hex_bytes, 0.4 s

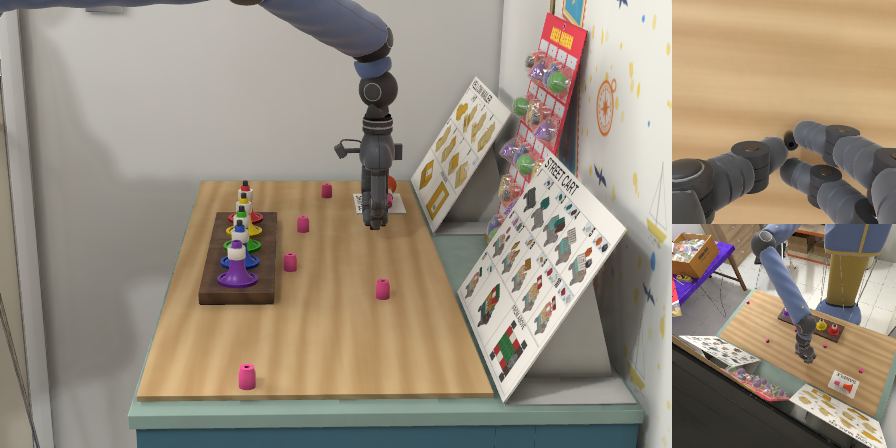R 88 634 1977, 1 100 0, -4 0 100, 0, tips 0 -9 177, 15 16 178, -15 8 177. Base. Camera 695, 0 31 95, 100 -1 0

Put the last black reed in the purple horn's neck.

AF34B56D4800800800FF7800800800800800800800800800800800800
